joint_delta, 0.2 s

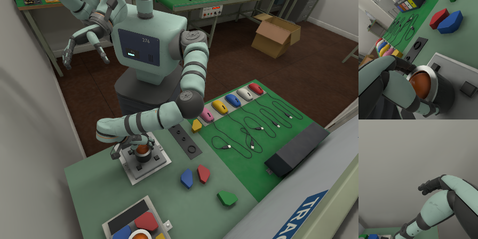R joints 140 45 -90 131 109 -111 -134, 380 3 460, 68 51 -53, 60 -80 0, 81, tips 13 -10 103, 18 89 104, 3 90 105. L joints 82 33 -93 86 145 -129 -115, 401 147 84, 0 0 -100, 63 -78 0, 68, tips 14 -1 105, 18 -83 106, 3 -81 105. Torso joints 358. Base. Camera 699 348 742, -62 -12 -78, -31 95 9

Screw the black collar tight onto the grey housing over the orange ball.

R500501500501500500500500 L500499499505495500501485t497486500i500507501m500505500 B500500500
